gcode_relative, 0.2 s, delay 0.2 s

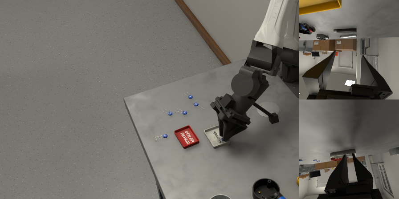R 358 -144 17, 71 2 -70, -3 100 0, 18. L 285 315 137, 82 -19 -55, 32 94 14, 75. Camera 685 635 960, -13 -73 -67, -94 30 -14

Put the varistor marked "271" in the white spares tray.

T1 G91 G1 X2.1 Y-18.3 Z14.9 A-0.1 B-2.0 C-8.1 S24.2
